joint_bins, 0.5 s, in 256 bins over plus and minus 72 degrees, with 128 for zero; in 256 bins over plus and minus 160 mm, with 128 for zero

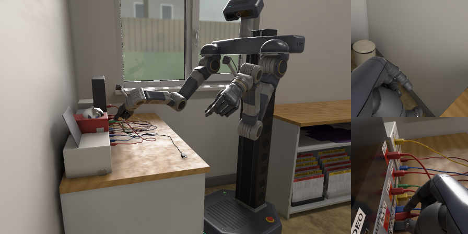R joints 6 51 -26 52 -36 -102 144, 638 -346 862, 55 -41 -73, -59 -81 1, 0, tips 7 36 123, 17 57 125, 6 45 63, -10 43 55, -22 42 51. L joints -1 27 20 122 5 -91 47, 526 266 995, 56 -47 -68, -65 -76 -1, 18, tips 15 -24 124, 15 -71 125, 6 -43 74, -10 -40 66, -21 -39 60. Torso joints 522. Base. Camera 1094 873 1175, -56 -80 -23, -82 58 0

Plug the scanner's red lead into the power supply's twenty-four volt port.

127 131 129 122 129 131 129 2 128 128 128 128 128 128 128 128 128 128 128 128 128 128 128 128 128 128 128 128 128 128 49 128 128 128 128 128 128 128 128 128 128 128 128 128 128 128 128 128 128 128
